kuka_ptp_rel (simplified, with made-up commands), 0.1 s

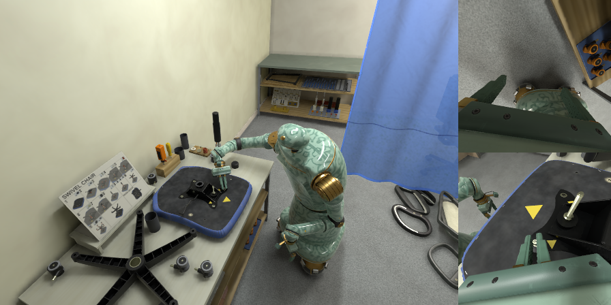R joints 82 52 -45 111 123 -86 -13, 604 -151 727, 11 70 -71, 99 -10 5, 9. L joints 3 -2 -2 130 53 -129 44, 365 195 428, -1 -15 -99, -8 -98 15, 110. Torso joints 20. Base. Camera 940 914 1745, -28 -78 -57, -93 37 -5

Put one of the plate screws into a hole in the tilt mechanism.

R: GRIP(6.8)
